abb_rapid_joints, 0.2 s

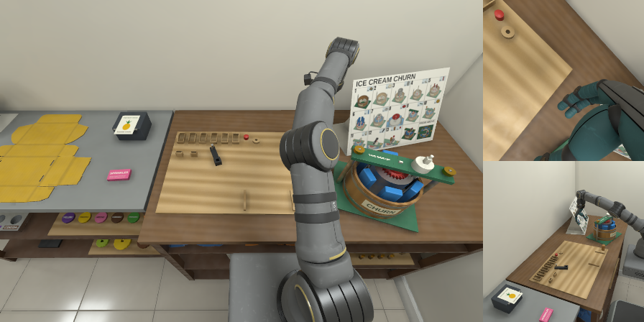R joints -16 54 -62 53 46 90 -24, 547 -86 1069, -55 3 -84, 83 -9 -55, 59, tips 12 3 104, 21 75 106, 6 75 106. Torso joints 578. Base. Head 0 52. Camera 15 159 1543, 61 0 -79, 0 -100 0
MoveAbsJ [-16.1,53.6,-62.4,52.8,45.9,89.6,-23.5], vmax, fine, tool0;
g_MoveTo 59.2;
Set_thumb [12.2,3.3,104.4];
Set_index [20.5,75.3,105.7];
Set_middle [5.6,74.8,105.5];
Set_torso [577.9];
Set_base [0.0,0.0,0.0];
Set_head [0.0,52.1];

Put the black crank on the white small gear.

MoveAbsJ [-21.2,51.5,-52.6,52.0,51.5,88.9,-51.8], vmax, fine, tool0;
g_MoveTo 59.6;
Set_thumb [12.3,2.9,104.4];
Set_index [20.5,75.5,105.7];
Set_middle [5.6,74.7,105.5];
Set_head [-0.2,52.0];
